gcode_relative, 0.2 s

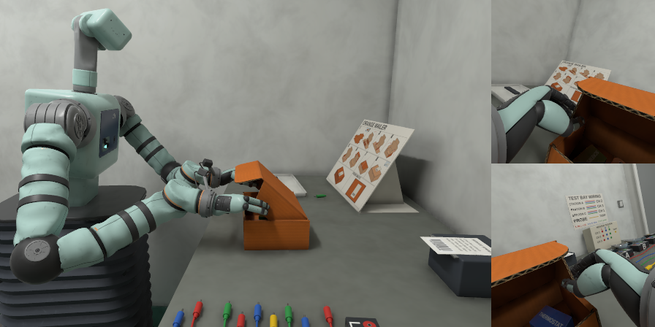R 523 -303 104, 86 36 -36, 46 -85 26, 1, tips 17 35 103, 18 50 106, 3 46 104. L 542 -87 103, 78 -52 -37, -62 -74 -26, 6, tips 16 -33 103, 17 -54 105, 3 -48 104. Base. Camera 402 -1038 368, 11 97 -20, 99 -11 0

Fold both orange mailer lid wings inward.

T1 G91 G1 X0.0 Y0.0 Z0.0 A0.0 B0.0 C0.0 S0.0
T1 M100 (index) -0.6 1.2 0.2
T2 G91 G1 X0.0 Y0.0 Z0.0 A0.0 B0.0 C0.0 S12.1
T2 M100 (thumb) -1.1 4.6 0.8
T2 M100 (index) -0.1 -3.4 0.0
T2 M100 (middle) -0.1 -4.1 0.2
